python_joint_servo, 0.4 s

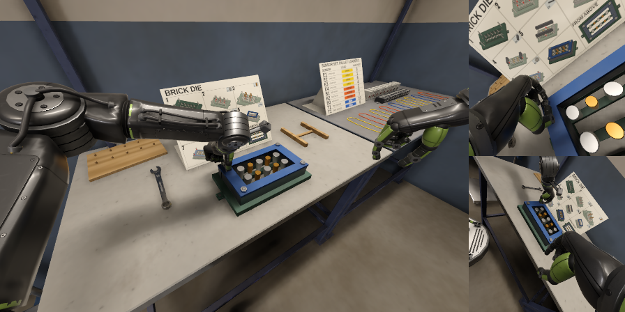R joints 100 77 -67 97 119 -92 -32, 400 -357 201, 0 0 -100, 50 87 0, 19, tips 15 23 124, 15 71 126, 7 43 74, -10 40 66, -21 40 60. L joints 112 13 -109 94 75 -86 109, 526 35 63, 0 0 -100, -88 -47 0, 5, tips 18 -33 106, 19 -61 107, 7 -44 71, -9 -40 63, -21 -40 56. Torso joints 309. Base. Camera 108 -3 439, 78 0 -62, 0 -100 0
right.servo_j([1.748, 1.352, -1.168, 1.687, 2.073, -1.602, -0.556])
right.gripper.move(0.019)
right.move_thumb(0.015, 0.023, 0.124)
right.move_index(0.015, 0.071, 0.126)
right.move_middle(0.007, 0.043, 0.074)
right.move_ring(-0.010, 0.040, 0.066)
right.move_little(-0.021, 0.040, 0.060)
left.servo_j([1.949, 0.223, -1.904, 1.638, 1.309, -1.505, 1.902])
left.gripper.move(0.005)
left.move_thumb(0.018, -0.033, 0.106)
left.move_index(0.019, -0.061, 0.107)
left.move_middle(0.007, -0.044, 0.071)
left.move_ring(-0.009, -0.040, 0.063)
left.move_little(-0.021, -0.040, 0.056)
torso.move(0.309)
base.move(0.000, 0.000, 0.000)

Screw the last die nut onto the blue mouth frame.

right.servo_j([1.750, 1.350, -1.167, 1.681, 2.074, -1.607, -0.558])
right.move_index(0.016, 0.071, 0.125)
right.move_ring(-0.010, 0.040, 0.065)
left.servo_j([1.907, 0.488, -1.856, 1.763, 1.288, -1.011, 1.039])
left.gripper.move(0.000)
left.move_thumb(0.019, -0.046, 0.100)
left.move_index(0.021, -0.048, 0.101)
left.move_middle(0.007, -0.044, 0.067)
left.move_ring(-0.009, -0.040, 0.059)
left.move_little(-0.021, -0.041, 0.053)
torso.move(0.307)
